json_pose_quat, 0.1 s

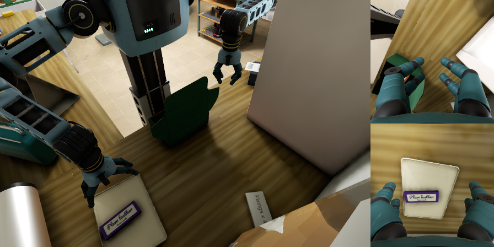R 389 -410 102, 0 1 -100, -3 100 1, 112, tips 19 -75 125, 19 75 126, -19 75 126, -19 -75 126. L 323 157 177, 0 0 -100, 81 58 0, 30, tips 18 23 131, 19 -23 131, -19 -23 131, -19 23 131. Base. Camera 739 -350 656, -54 36 -76, 62 78 -6
{"right": {"position": [0.389, -0.410, 0.102], "rotation": [0.001, -0.014, 1.000, 0.004], "gripper": 0.112, "thumb": [0.019, -0.075, 0.125], "index": [0.019, 0.075, 0.126], "middle": [-0.019, 0.075, 0.126], "ring": [-0.019, -0.075, 0.126]}, "left": {"position": [0.323, 0.157, 0.177], "rotation": [0.002, -0.457, -0.890, -0.002], "gripper": 0.030, "thumb": [0.018, 0.023, 0.131], "index": [0.019, -0.023, 0.131], "middle": [-0.019, -0.023, 0.131], "ring": [-0.019, 0.023, 0.131]}, "base": [0.000, 0.000, 0.000]}

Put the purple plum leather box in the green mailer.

{"right": {"position": [0.446, -0.441, 0.093], "rotation": [0.002, -0.017, 1.000, -0.002], "ring": [-0.019, -0.075, 0.125]}, "left": {"position": [0.323, 0.157, 0.176], "thumb": [0.018, 0.023, 0.132]}}
